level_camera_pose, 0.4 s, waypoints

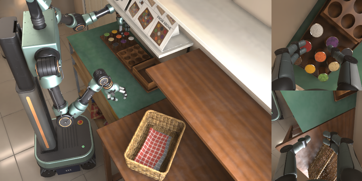R -58 1311 1074, 40 90 16, 88 -43 20, 33, tips 0 -26 145, 12 25 147, -12 25 146. L -44 1386 1794, 23 97 -6, -40 4 -92, 57, tips 0 38 146, 12 -37 146, -12 -37 146. Base. Camera 1484, 2 76 65, 100 -3 0
R485828518540590516588457520033t500500500i500500500m500500500 L489847698523597494460504408057t500500500i500500500m500500500 B500500500

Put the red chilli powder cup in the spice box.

L491847708522597493469500405057
